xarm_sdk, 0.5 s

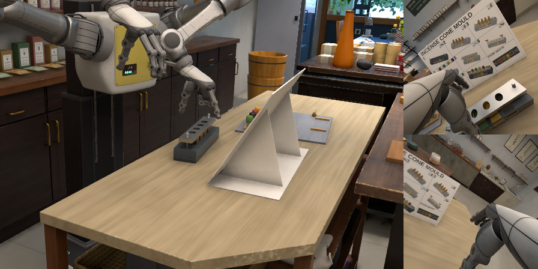R 561 -451 1144, 0 0 -100, 100 0 0, 104, tips 9 -10 133, 25 112 135, 6 113 135, -11 113 131. L 500 -119 959, 0 0 -100, -94 -33 0, 74, tips 9 10 133, 17 -113 134, 7 -47 80, -11 -44 71. Base. Camera 1300 -1254 1337, -54 78 -31, 81 58 4
right.set_servo_cartesian([560.9, -450.9, 1143.9, -179.9, 0.0, 90.2])
right.set_gripper_position(850)
right.move_thumb(8.8, -10.0, 133.1)
right.move_index(24.9, 112.3, 134.9)
right.move_middle(6.5, 112.7, 135.3)
right.move_ring(-11.4, 113.1, 131.3)
left.set_servo_cartesian([500.1, -118.9, 958.5, 179.9, 0.2, -70.9])
left.set_gripper_position(603)
left.move_thumb(8.8, 9.9, 132.9)
left.move_index(16.8, -112.5, 134.1)
left.move_middle(6.5, -47.0, 80.1)
left.move_ring(-10.6, -43.7, 71.3)
base.move(0.0, 0.0, 0.0)

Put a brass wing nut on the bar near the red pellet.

right.set_servo_cartesian([560.9, -450.8, 1144.0, -179.9, 0.0, 90.2])
right.move_thumb(8.8, -9.9, 133.1)
right.move_index(24.9, 112.2, 134.9)
right.move_middle(6.5, 112.7, 135.4)
right.move_ring(-11.4, 113.0, 131.4)
left.set_servo_cartesian([511.9, -62.6, 959.0, 179.9, 0.2, -70.9])
left.set_gripper_position(447)
left.move_thumb(11.2, -3.0, 134.0)
left.move_index(16.7, -97.0, 135.4)
left.move_middle(6.6, -47.0, 80.0)
left.move_ring(-10.6, -43.7, 71.4)
